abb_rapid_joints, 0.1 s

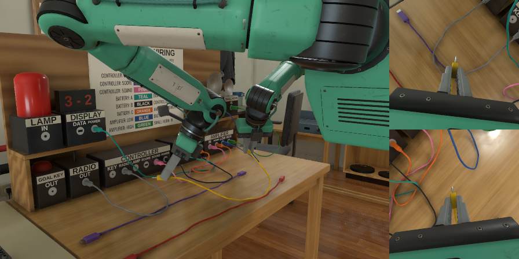R joints 87 33 -114 127 -128 95 -40, 472 -168 89, 39 -32 -86, -63 -78 0, 11. L joints 97 32 -125 127 -125 86 -36, 484 199 91, 38 35 -86, 67 -74 0, 11. Torso joints 658. Base. Camera -100 724 359, 66 -72 -19, -74 -68 0
T_ROB_R: MoveAbsJ [87.3,32.5,-113.8,127.2,-128.0,94.6,-40.4], vmax, fine, tool0;
T_ROB_R: g_MoveTo 10.8;
T_ROB_L: MoveAbsJ [97.5,32.2,-125.2,126.8,-124.8,86.2,-35.8], vmax, fine, tool0;
T_ROB_L: g_MoveTo 10.8;
Set_torso [658.4];
Set_base [0.0,0.0,0.0];

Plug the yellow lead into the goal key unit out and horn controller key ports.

T_ROB_R: MoveAbsJ [87.4,24.9,-113.1,123.2,-127.1,93.5,-42.6], vmax, fine, tool0;
T_ROB_R: g_MoveTo 0.0;
T_ROB_L: MoveAbsJ [99.0,38.2,-127.8,128.1,-129.9,81.7,-44.7], vmax, fine, tool0;
T_ROB_L: g_MoveTo 0.2;
Set_base [0.1,0.0,0.0];
